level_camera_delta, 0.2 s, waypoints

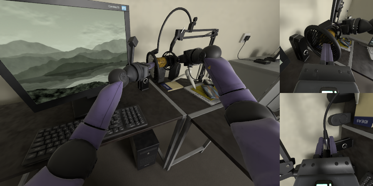R 219 138 521, -17 33 93, 14 94 -31, 16. L 50 131 405, 66 0 75, 75 0 -66, 0. Camera 367, 0 57 82, 100 0 0

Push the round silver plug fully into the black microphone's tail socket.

R495500498500500499484 L501500501500500500501
